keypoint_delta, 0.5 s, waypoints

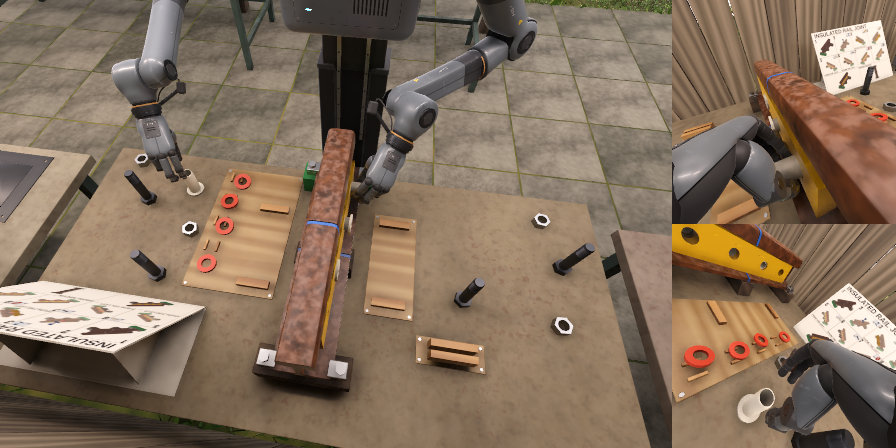R -414 689 589, 0 100 0, 28 0 -96, 48, tips 17 15 124, 26 79 125, 6 79 125, -13 40 67. L 55 676 503, -44 89 8, 19 1 98, 24, tips 16 -22 124, 25 -64 125, 6 -61 125, -14 -42 56. Base. Camera 795, 0 86 51, 100 0 0

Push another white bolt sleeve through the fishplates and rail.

R500500500499500504501500496t500500500i500500500m500500500r500500500 L500500500501500505499500496t500503500i500498500m500498500r500501501 B500500500
